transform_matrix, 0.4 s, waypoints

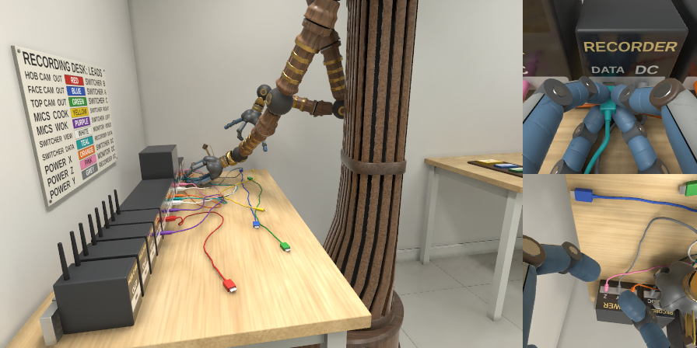R 468 -356 190, 43 0 -90, 45 87 22, 33, tips 0 -26 163, 146 0 157, 0 26 163, -145 0 158. L 724 -127 42, 91 20 -37, 41 -64 65, 14, tips 0 15 178, 16 2 178, -1 -18 179, -16 0 178. Base. Camera 255 1334 436, 7 -97 -25, -100 -6 -3
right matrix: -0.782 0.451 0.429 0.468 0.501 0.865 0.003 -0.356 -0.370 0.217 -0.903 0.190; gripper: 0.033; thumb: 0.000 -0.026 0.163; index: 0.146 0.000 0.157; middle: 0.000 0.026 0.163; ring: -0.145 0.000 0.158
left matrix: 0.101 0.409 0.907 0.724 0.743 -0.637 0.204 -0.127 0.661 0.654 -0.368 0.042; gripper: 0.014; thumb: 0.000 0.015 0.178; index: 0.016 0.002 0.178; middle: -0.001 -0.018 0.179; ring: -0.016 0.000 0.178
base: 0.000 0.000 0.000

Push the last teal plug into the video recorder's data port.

right matrix: -0.783 0.452 0.428 0.468 0.501 0.865 0.003 -0.356 -0.369 0.217 -0.904 0.190; index: 0.145 0.000 0.158; middle: 0.000 0.027 0.163
left matrix: 0.106 0.420 0.901 0.735 0.743 -0.635 0.209 -0.121 0.661 0.648 -0.380 0.038; gripper: 0.000; thumb: 0.000 -0.001 0.168; index: -0.009 0.000 0.163; middle: 0.000 0.008 0.162; ring: 0.009 0.000 0.162
